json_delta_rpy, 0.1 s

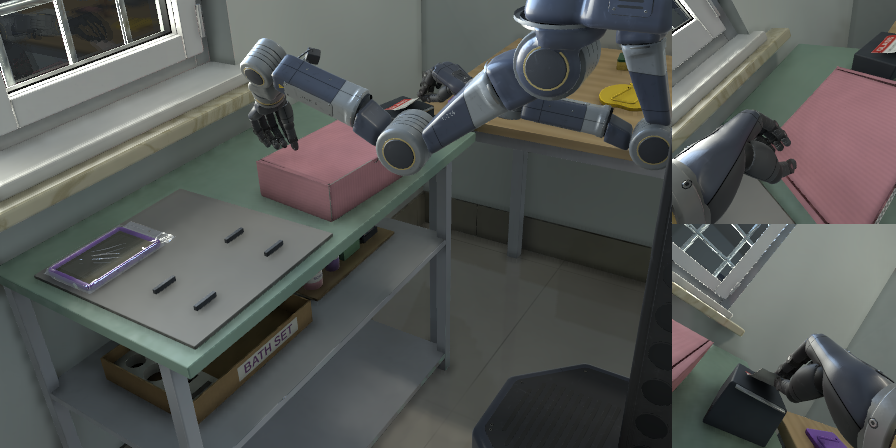R 537 -202 127, 77 -19 -60, 58 -15 80, 0, tips 15 38 124, 21 49 125, 4 52 125, -13 47 121, -28 49 110. L 648 162 132, -20 -17 -96, -86 50 9, 21, tips 15 -29 125, 21 -64 125, 4 -65 126, -12 -65 121, -28 -67 109. Base. Camera -271 1224 747, 53 -68 -51, -82 -57 -7

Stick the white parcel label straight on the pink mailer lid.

{"right": {"position": {"x": 2.5, "y": -1.1, "z": 14.8}, "rotation": {"roll": 0.6, "pitch": 1.7, "yaw": 0.0}}, "left": {"grip": 0.22}}
